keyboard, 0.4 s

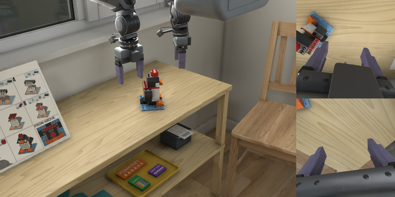R 125 597 1481, 0 100 0, -9 0 100, 94. L -83 550 1217, -1 100 1, -82 0 -58, 76. Base. Camera 719, -1 47 88, 100 3 0

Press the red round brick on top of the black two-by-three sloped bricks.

L> a50 f36 s56 z18
